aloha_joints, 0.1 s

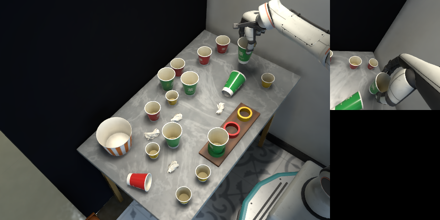R joints 24 9 92 -32 51 18, 635 -287 197, 2 0 -100, 69 -72 1, 68, tips 22 21 177, 33 110 178, 9 111 178, -14 58 89, -30 56 81. Torso joints 234. Base. Camera 178 628 1152, 42 -38 -82, -74 -67 -7
[0.420, 0.158, 1.614, -0.554, 0.893, 0.315, 0.50, 0.022, 0.021, 0.177, 0.033, 0.110, 0.178, 0.009, 0.111, 0.178, -0.014, 0.058, 0.089, -0.030, 0.056, 0.081, 0.234, 0.000, 0.000, 0.000]

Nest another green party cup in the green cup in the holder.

[0.334, 0.069, 1.658, -0.661, 1.010, 0.419, 0.48, 0.022, 0.024, 0.177, 0.033, 0.109, 0.178, 0.009, 0.110, 0.178, -0.015, 0.058, 0.089, -0.030, 0.056, 0.081, 0.234, 0.000, 0.000, 0.000]
